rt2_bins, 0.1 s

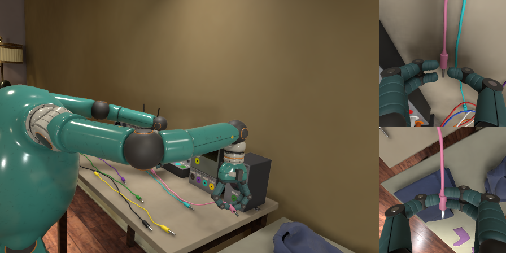R 396 -600 137, -5 -12 -99, 93 -37 0, 5, tips 0 -12 128, 12 9 130, -12 11 130. L 547 24 28, 1 14 -99, -98 21 2, 13, tips 0 16 129, 12 -15 131, -12 -15 130. Base. Camera -238 -1085 554, 66 72 -22, 75 -65 9

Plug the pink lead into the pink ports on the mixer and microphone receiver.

0 128 128 128 128 128 128 255 128 128 128 128 128 128 128 128 128 128 127 123 128 128 128 227 128 128 128 128 128 128 128 128 128 128 128 128
